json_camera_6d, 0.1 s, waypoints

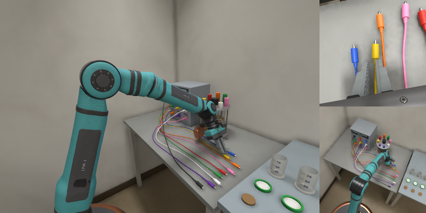R 327 225 756, 34 93 -12, -82 23 -52, 12. Base. Camera 1251, -7 -95 -31
{"arm": {"position": [0.327, 0.225, 0.756], "rotation": [0.459, -0.280, -0.844, -0.820, 0.232, -0.523], "gripper": 0.012}, "base": [0.000, 0.000, 0.000]}

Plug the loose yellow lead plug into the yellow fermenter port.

{"arm": {"position": [0.328, 0.237, 0.760], "rotation": [0.459, -0.279, -0.843, -0.820, 0.232, -0.523], "gripper": 0.012}, "base": [0.000, 0.000, -0.001]}
